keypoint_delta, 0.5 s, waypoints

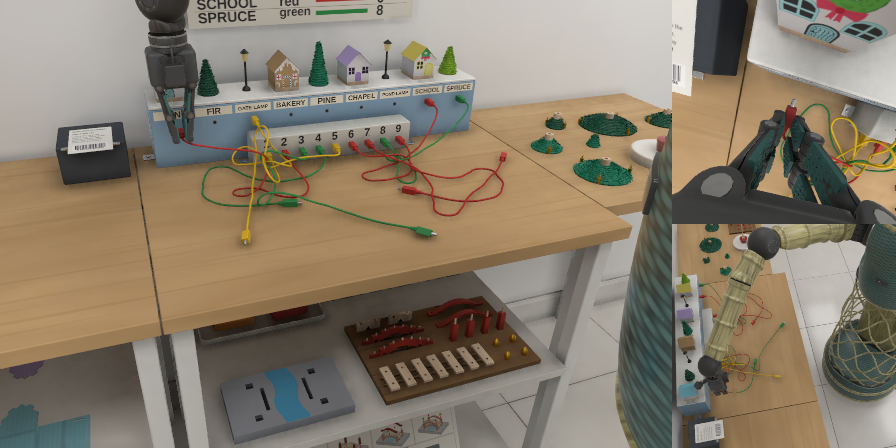R -275 397 1006, 2 100 0, 94 -2 34, 11. Camera 1299, 1 51 86, 100 -2 0

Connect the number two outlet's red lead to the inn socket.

R499504504507499505487500497
